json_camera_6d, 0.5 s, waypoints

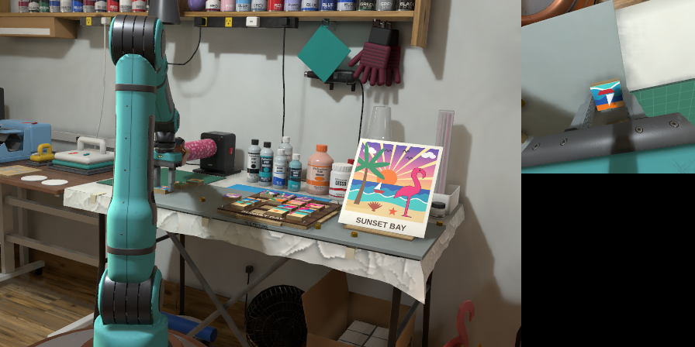R -325 45 1808, -5 98 19, -88 -14 45, 47. Camera 440, 5 -98 -19
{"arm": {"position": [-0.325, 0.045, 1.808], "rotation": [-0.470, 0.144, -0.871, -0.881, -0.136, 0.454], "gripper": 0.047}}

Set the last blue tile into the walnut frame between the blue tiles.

{"arm": {"position": [-0.304, 0.008, 1.792], "rotation": [-0.471, 0.143, -0.871, -0.881, -0.135, 0.454], "gripper": 0.038}}
